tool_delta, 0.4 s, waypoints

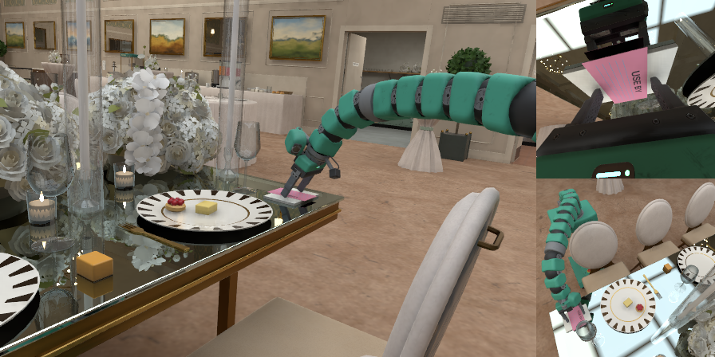R 99 310 1207, -40 88 27, -56 0 -83, 84. Camera 334, 2 23 97, 100 -7 0

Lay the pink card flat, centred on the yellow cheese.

R500500501500500500489
